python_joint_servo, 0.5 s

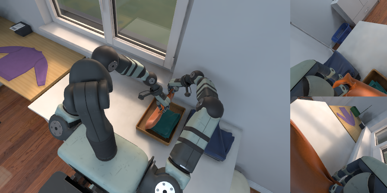R joints 120 5 19 64 -28 -49 -64, 586 -41 259, 3 0 -100, 1 100 0, 1, tips 12 37 103, 19 50 107, -1 50 106, -11 41 103. L joints 143 -11 13 103 -39 -21 -53, 437 -43 266, 0 0 -100, 0 100 0, 0, tips 17 -40 102, 18 -53 107, 0 -46 105, -11 -42 103. Torso joints 777. Base. Camera -56 -163 1028, 55 25 -80, 50 -87 7
right.servo_j([2.086, 0.096, 0.325, 1.118, -0.485, -0.856, -1.114])
right.gripper.move(0.001)
right.move_thumb(0.012, 0.037, 0.103)
right.move_index(0.019, 0.050, 0.107)
right.move_middle(-0.001, 0.050, 0.106)
right.move_ring(-0.011, 0.041, 0.103)
left.servo_j([2.494, -0.191, 0.222, 1.791, -0.675, -0.366, -0.927])
left.gripper.move(0.000)
left.move_thumb(0.017, -0.040, 0.102)
left.move_index(0.018, -0.053, 0.107)
left.move_middle(0.000, -0.046, 0.105)
left.move_ring(-0.011, -0.042, 0.103)
torso.move(0.777)
base.move(0.000, 0.000, 0.000)

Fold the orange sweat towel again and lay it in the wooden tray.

right.servo_j([2.044, 0.162, 0.256, 1.144, -0.521, -0.831, -1.198])
right.gripper.move(0.000)
right.move_thumb(0.019, 0.072, 0.078)
right.move_index(0.016, 0.020, 0.091)
right.move_middle(0.005, 0.033, 0.098)
right.move_ring(-0.011, 0.039, 0.103)
left.servo_j([2.379, -0.217, 0.363, 1.720, -0.508, -0.315, -0.935])
left.move_thumb(0.019, -0.072, 0.078)
left.move_index(0.015, -0.021, 0.091)
left.move_middle(0.004, -0.034, 0.098)
left.move_ring(-0.011, -0.041, 0.102)
